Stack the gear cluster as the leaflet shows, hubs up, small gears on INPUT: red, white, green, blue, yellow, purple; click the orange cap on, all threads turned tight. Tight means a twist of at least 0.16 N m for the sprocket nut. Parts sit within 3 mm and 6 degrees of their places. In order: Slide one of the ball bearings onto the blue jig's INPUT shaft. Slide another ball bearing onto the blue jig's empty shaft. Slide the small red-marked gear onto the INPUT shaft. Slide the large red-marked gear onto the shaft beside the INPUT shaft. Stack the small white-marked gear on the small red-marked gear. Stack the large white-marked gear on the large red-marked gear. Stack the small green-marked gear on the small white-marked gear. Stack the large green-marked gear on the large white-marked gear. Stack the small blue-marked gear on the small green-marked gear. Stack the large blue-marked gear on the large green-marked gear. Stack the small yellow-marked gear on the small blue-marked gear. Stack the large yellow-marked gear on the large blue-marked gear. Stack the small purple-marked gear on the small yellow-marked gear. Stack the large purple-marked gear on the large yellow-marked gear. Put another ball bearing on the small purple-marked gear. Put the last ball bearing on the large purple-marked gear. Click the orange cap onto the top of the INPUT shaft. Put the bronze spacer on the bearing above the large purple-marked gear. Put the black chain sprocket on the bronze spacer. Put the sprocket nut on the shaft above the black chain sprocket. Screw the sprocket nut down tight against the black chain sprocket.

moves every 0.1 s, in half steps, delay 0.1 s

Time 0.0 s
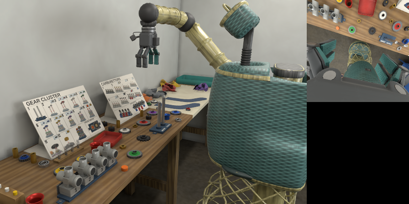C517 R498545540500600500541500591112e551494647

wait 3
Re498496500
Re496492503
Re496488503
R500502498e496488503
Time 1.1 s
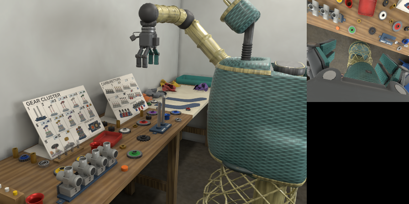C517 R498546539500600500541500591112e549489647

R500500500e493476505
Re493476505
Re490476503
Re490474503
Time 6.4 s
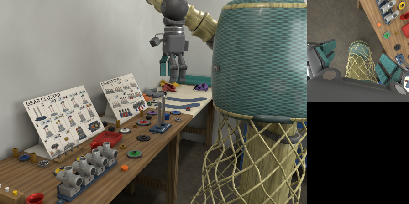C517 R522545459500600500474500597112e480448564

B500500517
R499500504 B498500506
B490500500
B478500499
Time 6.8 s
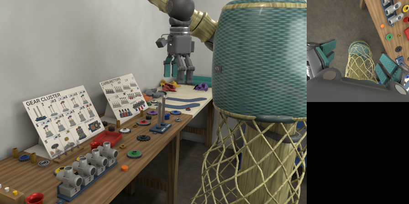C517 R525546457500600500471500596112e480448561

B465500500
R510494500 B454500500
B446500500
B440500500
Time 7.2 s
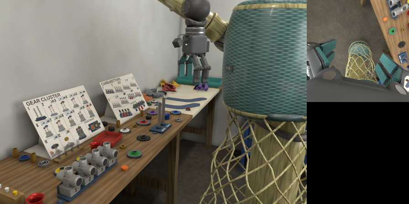C517 R544545463500600500471500596112e498448566

B438500500
B439500500
B443500500
B449500500
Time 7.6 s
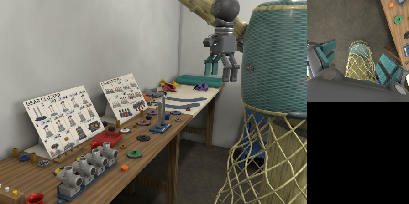C517 R569545471500600500471500596112e523448574

B459500500
B471500500
B484500500
B495500497
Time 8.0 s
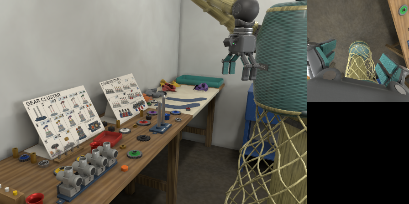C517 R582545475499600500471500596112e536448578

B500500489
B500500476
B500500464
R505496505 B501500453
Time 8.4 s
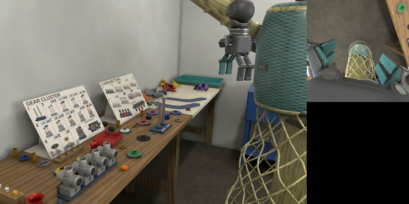C517 R577546481500600500477500597112e538448587

R501498504 B501500444
R496502501 B500500436
B500500429
R502498502 B500500425
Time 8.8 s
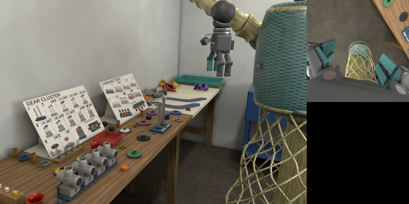C517 R565546502500600500496500600112e547448613

B500500423
B500500423
B500500425
B500500429
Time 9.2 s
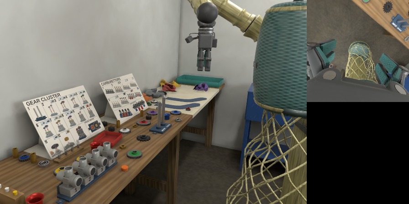C517 R556545530500600500519500598112e565449642

B500500435
B500500443
B500500453
B500500464
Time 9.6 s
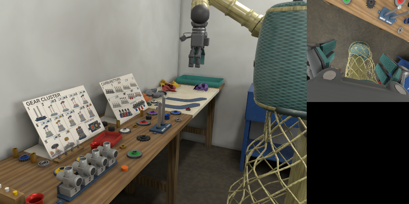C517 R555545551500600500536500593112e582449661

R499500496 B500500476
B500500488
R499500496
hold
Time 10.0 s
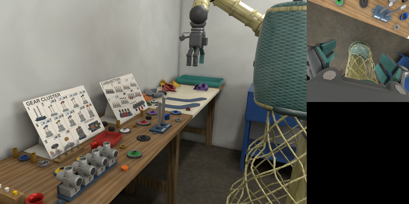C517 R555545557500600500540500591112e588448665

hold
hold
R502500500
hold
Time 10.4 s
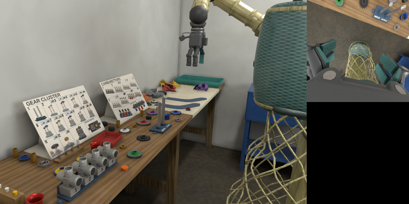C517 R555545557500600500540500592112e587448665

hold
R499508508500502502460
R497520521503504504460
R496536541505508509460
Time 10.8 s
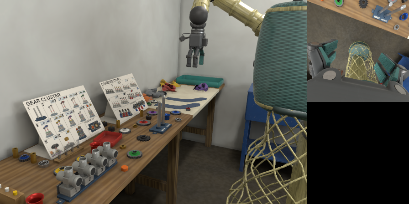C517 R555548558499600501541500591086e588448665

R493552560506510513474
R493562572506512515500
R494568578509514517500
R492570580511516517500
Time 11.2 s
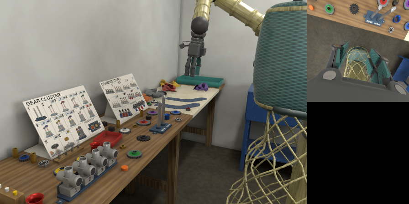C517 R553561573488599507550500587061e591449671

R492572578511514517500
R492572578511514517500
R492572580513514516500
R492572582513516516500
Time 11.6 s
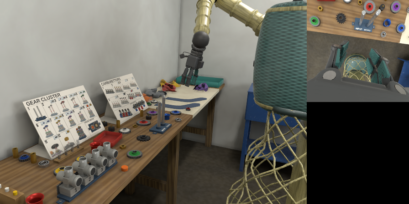C517 R551577591477596516559500581061e592451674

R492570580512516514500e490528514
R492570580514514514500e486538514
R490570580515514516500e484540513
R492572578515516516500e479546511
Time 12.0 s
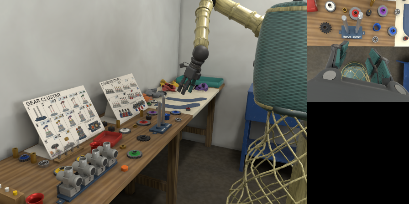C517 R549592608470591528567500574061e589458677

R492570580514516514500e479552511
R490572580514514514500e479554511
R490572580516514514500e479558511
R492572580516514512500
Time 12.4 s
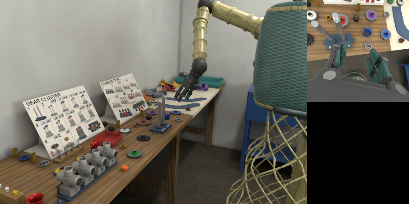C517 R547608626464584540575500566061e585470681

R492570578516516512500
R493566574516514512500
R494560566514512510500
R494548554511510508500
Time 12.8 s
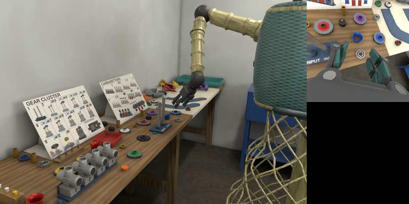C517 R546622642463577553581500558061e582482682

R494536543509508507500e493540505
R498524527507506505500e495530505
R498512514
R499506506502502502500
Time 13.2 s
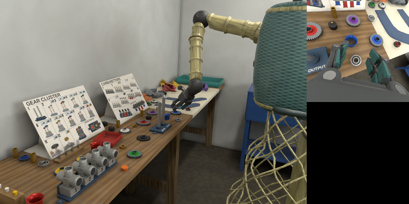C517 R545628649462573558584500554061e581488683

hold
R500500500
hold
R500500500
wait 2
R500508502
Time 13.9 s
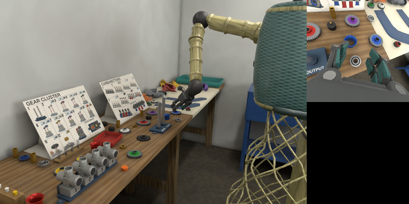C517 R545629649463572558584500554061e580489683

R501520506
R503540510
R506554511
R503558510500498500500
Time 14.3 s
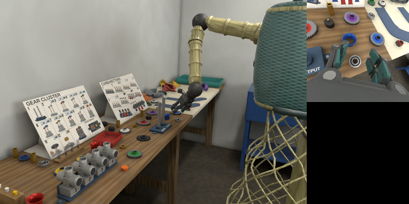C517 R546637651463572558584500554061e579495683

R503552506e491548497
R502540502e496538503
R502528500
R500514500500498500500
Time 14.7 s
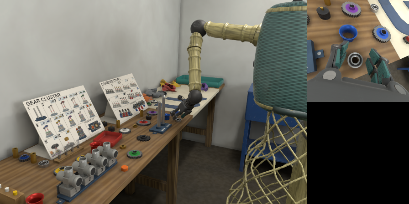C517 R546646652462572558584500554061e578504683

R500506498500496500460
R500500498500498500460
R500500498500502500460
R500500500500504500490
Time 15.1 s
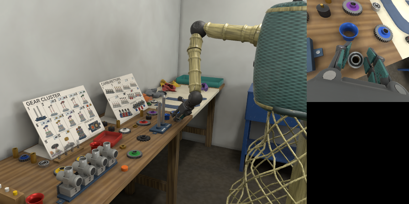C517 R546647652462572558583500555046e577504683

R500500500500502500490
R500500500500500500490
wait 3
R500488498
R498472498
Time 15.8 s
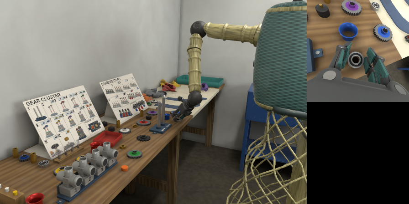C517 R546646652462572558584500554046e577504683

R493448493
R490426487500498500500
R483410480e514422500
R478404475502496500500e513422492
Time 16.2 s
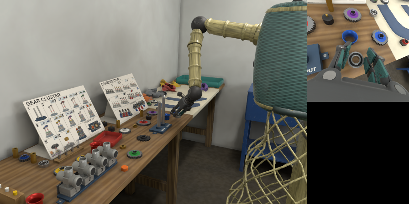C517 R544634650461572558583500555046e580491683

R475400471502496500500e514418488
R475402471500496500500e518418487
R473402472500496500500e523420489
R473402472e525422488
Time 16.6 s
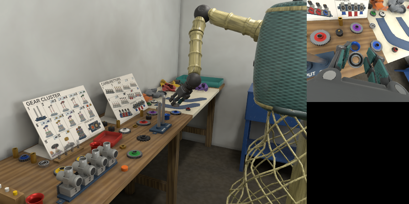C517 R539612644460572557582500558046e584473680

R471404470500496500500e524428484
R469412466e519434481
R466434463502494500500e508454474
R461458455502494500500
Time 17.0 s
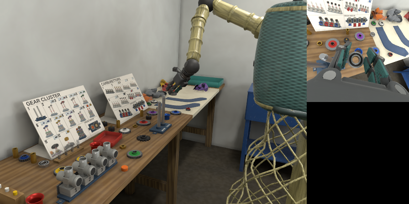C517 R533593637458572556580500560046e588459676

R451478445500492500500
R442490438500492500500
R446498439500492500500
R454500448500492502500
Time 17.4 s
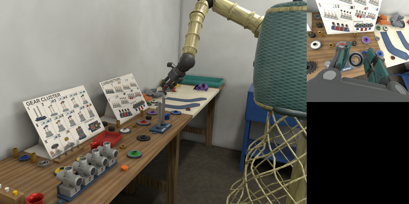C517 R522588625456572554577499564046e582459666

R463502459498492502500
R473502468498494500500e483514484
R483504480
R490504489500498500500
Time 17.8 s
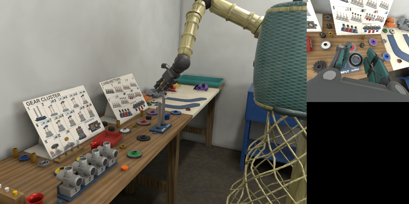C517 R514589617453572551574499568046e578461661

R497504494
hold
hold
hold
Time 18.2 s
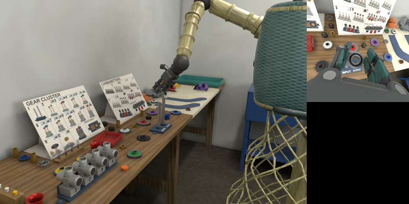C517 R513590616453572551573500568046e577462661

hold
R499506490
R497516478
R493530469
R493538467500500502500
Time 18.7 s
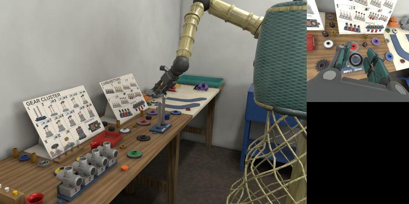C517 R513593612453572551573499568046e574465657

R495540479
R499534492
R502526500
R502526502
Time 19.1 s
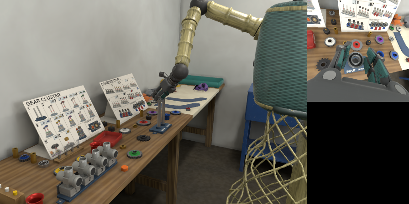C517 R512601610452572551573500568046e570471654

R500540500
R500556500e483546496
R500574500e479560497
R500580500e476568489
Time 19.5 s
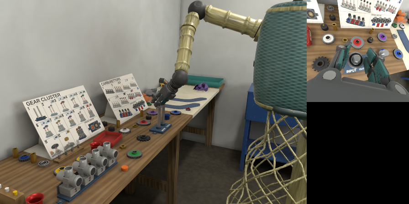C517 R512613610453572551573500568046e567480653

R500584500
R500584498
R502582498
R502574498
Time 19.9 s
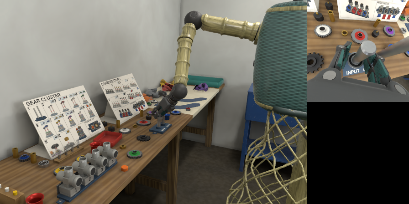C517 R512631610452571551573500568046e562495649

R500554500
R502530498
R502512498
R500506500500500500510
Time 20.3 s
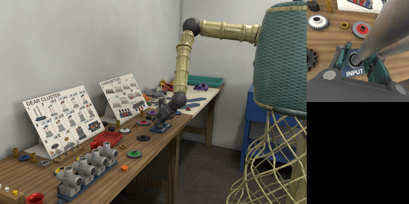C517 R512639610452571551573500568046e561502648

R500504500500500500508
hold
hold
hold
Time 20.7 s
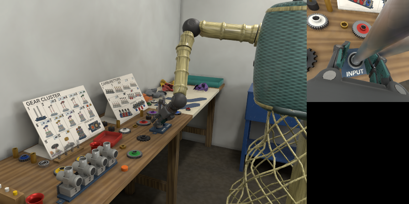C517 R512640610452571551573500568054e561502648

hold
R500488498
R500470500e505480509
R500442500e513454520
R500418500
R500400500
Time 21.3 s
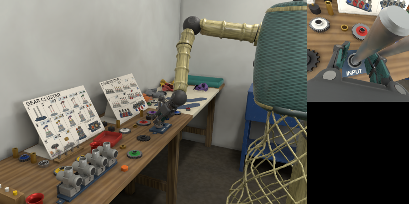C517 R512631610452572551573500568054e563493650

R500392500
R500390500
R500392502e533418519
R500400502e533426519
